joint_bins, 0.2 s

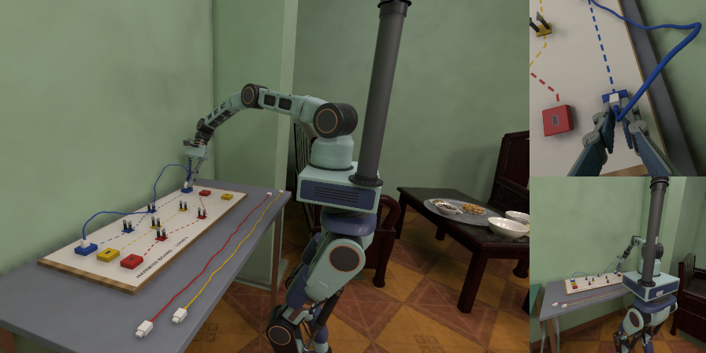R joints 24 76 5 46 24 70 -124, 664 -116 54, 4 48 -88, 100 1 6, 11. Torso joints 395. Base. Camera -54 883 456, 31 -90 -29, -94 -34 4

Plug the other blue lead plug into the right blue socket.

130 126 130 126 129 133 129 0 128 128 128 128
